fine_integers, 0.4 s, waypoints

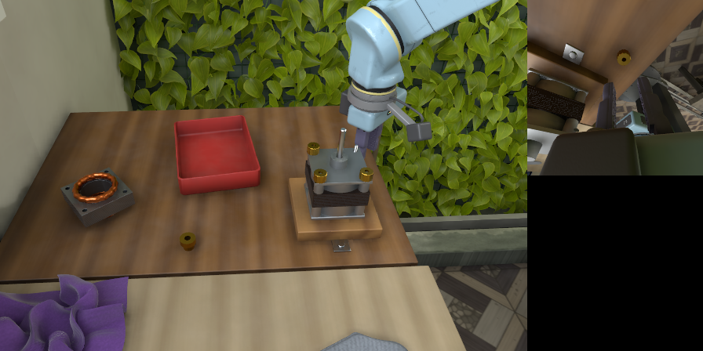R 424 -342 53, 0 0 -100, -72 -70 0, 26. Camera 618 214 463, -5 -77 -63, -100 6 1
42402,-34186,5329,-28930,12239,45,2561

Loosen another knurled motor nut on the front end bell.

39913,-29472,8444,-21608,22798,-4,2562
